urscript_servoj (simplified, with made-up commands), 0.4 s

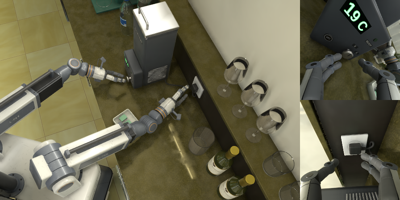R joints 42 69 13 153 -23 26, 558 -569 119, 85 -53 -1, 0 2 -100, 54, tips 0 -36 145, 12 34 146, -12 35 146. L joints -22 75 118 74 -54 46, 580 -247 54, 19 -91 -37, -59 -41 70, 40, tips 0 29 146, 12 -28 147, -12 -28 147. Torso joints 672. Camera -89 -504 1253, 44 7 -89, 24 -97 5
right: servoj([0.7344, 1.1962, 0.013, 2.6645, -0.4043, 0.4588])
right: rq_move(146)
right: set_thumb([0.000, -0.036, 0.145])
right: set_index([0.012, 0.034, 0.146])
right: set_middle([-0.012, 0.035, 0.146])
left: servoj([-0.3829, 1.3138, 0.118, 1.2858, -0.9344, 0.8040])
left: rq_move(174)
left: set_thumb([0.000, 0.029, 0.146])
left: set_index([0.012, -0.028, 0.147])
left: set_middle([-0.012, -0.028, 0.147])
set_torso([0.672])

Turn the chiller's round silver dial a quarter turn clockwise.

right: set_index([0.012, 0.035, 0.146])
right: set_middle([-0.012, 0.036, 0.146])
left: servoj([-0.4052, 1.3076, 0.136, 1.2912, -0.9118, 0.8045])
left: rq_move(178)
left: set_thumb([0.000, 0.028, 0.146])
